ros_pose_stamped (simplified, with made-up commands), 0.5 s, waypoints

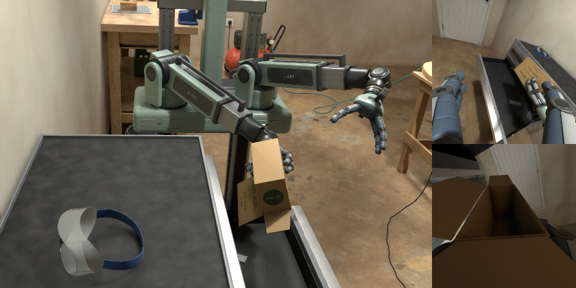R 647 84 961, 97 -20 15, 14 94 31, 69, tips 0 -45 145, 12 41 147, -12 41 147. L 611 328 1054, 76 -53 -38, -39 -83 40, 126, tips 0 75 145, 12 -74 147, -12 -74 147. Camera 1678 -240 1575, -88 14 -46, 13 99 7
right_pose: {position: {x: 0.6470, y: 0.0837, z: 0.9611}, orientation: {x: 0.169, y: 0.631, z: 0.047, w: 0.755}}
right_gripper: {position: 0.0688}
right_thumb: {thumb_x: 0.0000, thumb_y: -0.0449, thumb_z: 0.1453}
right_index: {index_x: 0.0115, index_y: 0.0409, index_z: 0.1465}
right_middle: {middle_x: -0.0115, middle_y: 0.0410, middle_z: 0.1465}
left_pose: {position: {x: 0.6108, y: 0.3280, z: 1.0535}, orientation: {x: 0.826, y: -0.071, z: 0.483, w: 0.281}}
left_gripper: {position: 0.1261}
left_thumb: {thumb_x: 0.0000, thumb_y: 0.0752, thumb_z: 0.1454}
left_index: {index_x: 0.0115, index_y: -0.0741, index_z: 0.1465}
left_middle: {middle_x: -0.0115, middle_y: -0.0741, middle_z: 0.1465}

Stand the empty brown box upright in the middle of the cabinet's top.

right_pose: {position: {x: 0.6743, y: 0.0142, z: 1.0192}, orientation: {x: 0.406, y: 0.471, z: 0.222, w: 0.751}}
right_gripper: {position: 0.0538}
right_thumb: {thumb_x: 0.0000, thumb_y: -0.0299, thumb_z: 0.1436}
right_index: {index_x: 0.0115, index_y: 0.0284, index_z: 0.1453}
right_middle: {middle_x: -0.0115, middle_y: 0.0285, middle_z: 0.1453}
left_pose: {position: {x: 0.6107, y: 0.3281, z: 1.0536}, orientation: {x: 0.826, y: -0.071, z: 0.483, w: 0.281}}
